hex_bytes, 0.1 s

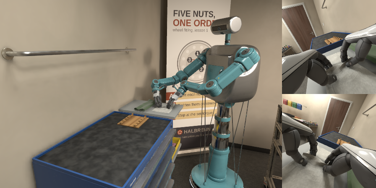R 154 462 1432, 31 89 -33, -39 -19 -90, 7, tips 16 38 124, 21 59 125, 4 60 124. L 219 461 1411, -45 89 7, 40 13 91, 26, tips 15 -27 124, 21 -66 125, 4 -69 127. Base. Camera 1439, 0 24 97, 100 1 0

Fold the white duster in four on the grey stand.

8067FC8037B87F17D8E4A80080080080080080080080080080580680E82480A810B6F8008008008008008007FD8107FA800800800
